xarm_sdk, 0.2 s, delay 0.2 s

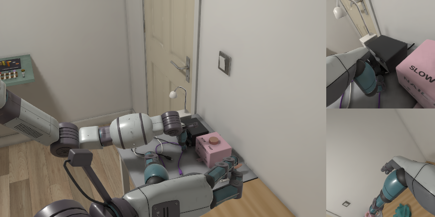R 628 -307 612, 30 92 -26, 95 -31 2, 119, tips 21 -14 152, 30 130 154, 6 130 155. L 760 534 -2, 22 -2 -98, -6 -100 1, 3, tips 24 -41 133, 27 -74 135, 9 -54 93. Base. Camera 540 -753 994, 8 85 -51, 99 -10 -1
right.set_servo_cartesian([628.0, -306.9, 611.5, 175.3, -74.7, 76.7])
right.set_gripper_position(850)
right.move_thumb(21.3, -13.6, 151.9)
right.move_index(29.9, 129.6, 153.6)
right.move_middle(5.8, 130.2, 154.5)
left.set_servo_cartesian([759.5, 533.5, -1.9, 179.5, -12.6, -3.3])
left.set_gripper_position(19)
left.move_thumb(24.5, -41.2, 132.7)
left.move_index(26.6, -74.4, 135.1)
left.move_middle(8.8, -54.1, 92.6)
base.move(0.0, 0.0, 0.0)

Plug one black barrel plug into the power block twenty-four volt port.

right.set_servo_cartesian([628.4, -306.5, 611.6, 175.3, -74.7, 76.7])
right.move_thumb(21.2, -13.5, 151.9)
left.set_servo_cartesian([759.8, 534.4, -4.2, 179.3, -12.4, -3.3])
left.set_gripper_position(0)
left.move_thumb(24.6, -44.9, 130.9)
left.move_index(27.1, -68.8, 132.4)
left.move_middle(8.8, -54.1, 90.6)
